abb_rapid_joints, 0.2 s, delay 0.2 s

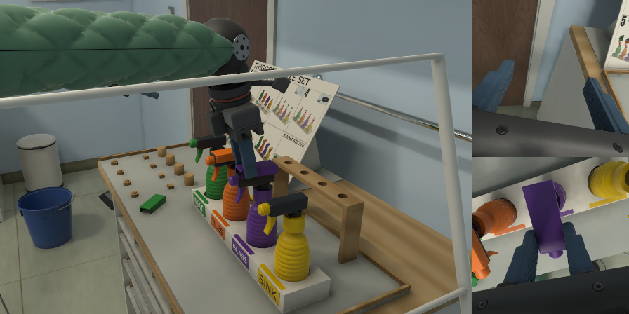R joints 122 48 -118 96 -76 74 29, 850 -299 203, 20 5 -98, 25 -97 0, 28. L joints 85 96 -88 137 27 -51 -107, 647 503 148, 91 10 -40, 12 -99 1, 78. Torso joints 567. Base. Camera 751 -969 498, 11 92 -38, 99 -12 0
T_ROB_R: MoveAbsJ [121.6,47.8,-117.7,96.2,-75.7,74.2,28.9], vmax, fine, tool0;
T_ROB_R: g_MoveTo 28.3;
T_ROB_L: MoveAbsJ [85.1,95.7,-88.2,137.4,26.5,-51.2,-106.5], vmax, fine, tool0;
T_ROB_L: g_MoveTo 78.3;
Set_torso [566.8];
Set_base [0.0,0.0,0.0];

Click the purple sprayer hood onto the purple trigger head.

T_ROB_R: MoveAbsJ [121.6,47.7,-118.6,96.5,-75.9,73.4,29.6], vmax, fine, tool0;
T_ROB_R: g_MoveTo 0.0;
T_ROB_L: MoveAbsJ [85.1,95.7,-88.1,137.4,26.6,-51.2,-106.6], vmax, fine, tool0;
